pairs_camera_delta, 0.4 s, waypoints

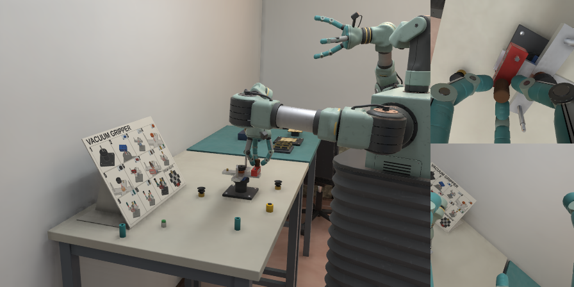R 388 -390 1508, -100 5 7, 5 -35 93, 142, tips 0 -82 147, 71 41 147, -71 41 147. L 153 64 1479, -1 97 23, -80 13 -58, 25, tips 0 21 147, 18 -10 146, -18 -10 147. Base. Camera 538, 1 -97 -24

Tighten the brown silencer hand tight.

R: position x=+0 y=+0 z=+0 rotation rx=+0.1 ry=+0.0 rz=+0.0 | L: position x=+1 y=+0 z=-1 rotation rx=+0.4 ry=-54.4 rz=-13.4 grip=-1 index index_x=-1 index_y=+0 index_z=+0 middle middle_x=+0 middle_y=+0 middle_z=+0 | base forward=+0 left=+0 turn_left=+0.0
